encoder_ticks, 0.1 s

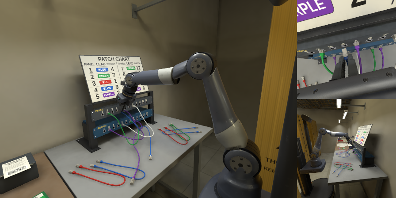R joints -9 30 65 -5 52 7, 667 84 1045, 55 3 -83, 7 -100 1, 10. Torso joints 404. Base. Camera -25 585 1298, 66 -71 -22, -74 -68 -3
1944,2390,2784,1997,2639,2127,10,404,0,0,2048

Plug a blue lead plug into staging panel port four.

1946,2403,2762,1997,2647,2124,0,404,0,0,2048
